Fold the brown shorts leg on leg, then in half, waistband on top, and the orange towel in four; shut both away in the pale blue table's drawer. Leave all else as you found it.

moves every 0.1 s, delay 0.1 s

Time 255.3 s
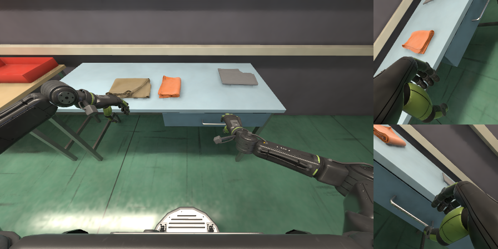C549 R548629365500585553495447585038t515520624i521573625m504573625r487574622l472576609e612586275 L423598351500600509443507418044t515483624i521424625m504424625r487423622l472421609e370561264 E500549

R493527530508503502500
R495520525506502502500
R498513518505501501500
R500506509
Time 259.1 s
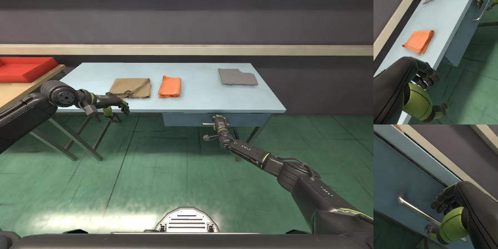C549 R545655390499579562500438579031t515524624i521570625m504570626r487570622l472573609e588601285 L423598351500600509443507418044t515483624i521424625m504424625r487423622l472421609e371561263 E500549

R500503503
R501503503
R501503502
R501503502
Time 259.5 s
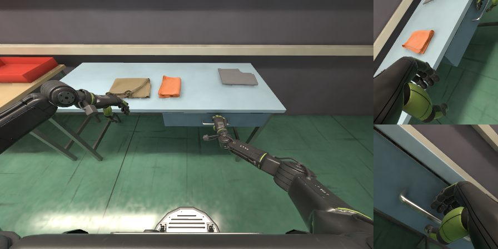C549 R545657391499579562500438579031t515524624i521570625m504570626r487570622l472573609e586602285 L423598351500600509443507418044t515483624i521424625m504424625r487423622l472421609e371561263 E500549

R500502501499500500500
hold
hold
Rt500505500i500495500m500494500r500495500l500495500
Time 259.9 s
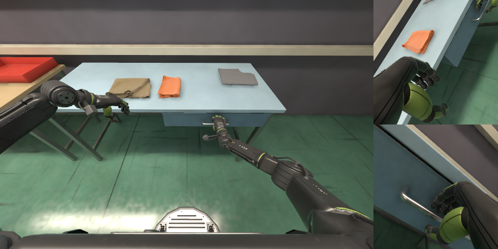C549 R545658392499579561499439579031t515524624i521570625m504569626r487570622l472573609e584602286 L423598351500600509443507418044t515483624i521424625m504424625r487423622l472421609e371561263 E500549

hold
Ri500494500m500494500r500494500l500495500
Rt500504500i500494500m500494500r500494500l500495500
Rt500504500i500494500m500494500r500494500l500495500
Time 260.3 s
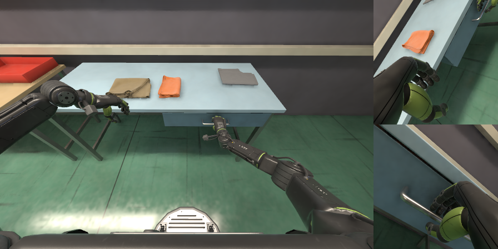C549 R545658392499579561499439579020t515528624i521564626m504563626r487564622l472567609e584602286 L423598351500600509443507418044t515483624i521424625m504424625r487423622l472421609e371561263 E500549

Ri500494499m500494499r500494500l501494500
Rt500504500i500494499m500494499r500494500l501494500
Rt500504500i500495500m500494500r500494500l500495500
Rt500504500r500494500l500495500
